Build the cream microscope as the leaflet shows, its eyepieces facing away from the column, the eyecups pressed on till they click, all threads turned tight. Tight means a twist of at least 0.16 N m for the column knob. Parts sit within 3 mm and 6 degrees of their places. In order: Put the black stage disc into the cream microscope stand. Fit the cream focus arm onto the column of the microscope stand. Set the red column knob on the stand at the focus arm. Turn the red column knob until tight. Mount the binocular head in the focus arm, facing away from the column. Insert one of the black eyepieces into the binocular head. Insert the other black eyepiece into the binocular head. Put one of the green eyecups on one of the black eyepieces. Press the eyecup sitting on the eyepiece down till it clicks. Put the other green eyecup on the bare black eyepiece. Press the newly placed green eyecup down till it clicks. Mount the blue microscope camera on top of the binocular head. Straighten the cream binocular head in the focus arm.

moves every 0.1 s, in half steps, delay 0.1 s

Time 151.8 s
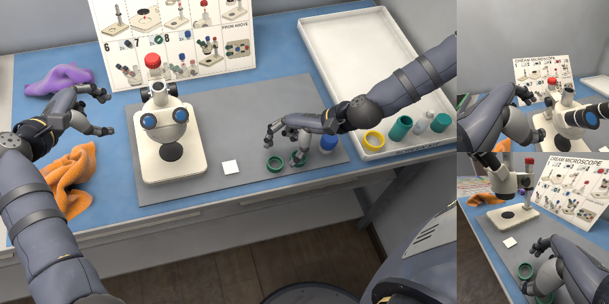C559 R534705371464587466431500572059t515510625i523583626m506584626r490540566l478539560e629616387 L441661367557575534525524406056t515489624i524418626m506417626r490460566l479461560e462632263

R493534493
R496528496
R498518498
R498508498
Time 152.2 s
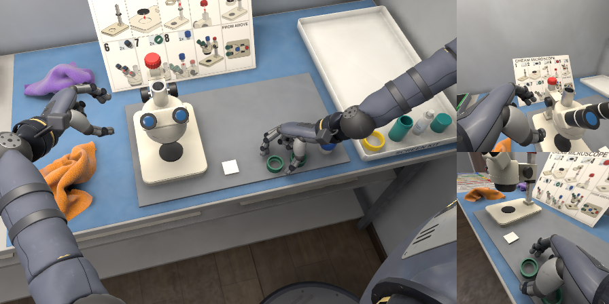C559 R533712370465587466431500572059t515510625i523583626m506584626r490540566l478539560e628621385 L440661367557575534525524406056t515489624i524418626m506417626r490460566l479461560e462632263

R498502498
hold
Rm500501500
hold
